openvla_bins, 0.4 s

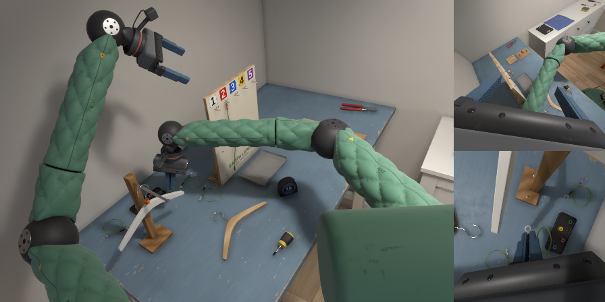R -200 131 1148, -9 90 44, -99 -11 2, 4. L -123 -237 887, 78 24 58, 18 80 -57, 110. Base. Camera 891, -13 -79 -60

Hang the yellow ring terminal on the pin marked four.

138 95 110 151 109 177 0 128 128 128 128 128 128 255 128 128 128
